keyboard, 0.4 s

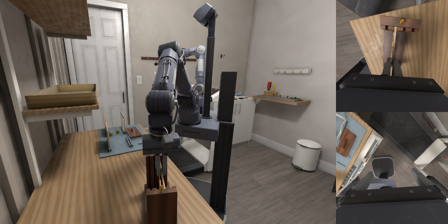R -33 76 1436, 0 100 0, 37 0 93, 110. L -22 308 432, 0 100 0, -99 0 -15, 7. Base. Camera 471, 0 25 97, 100 0 0

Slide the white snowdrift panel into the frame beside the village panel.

L> r10 z11
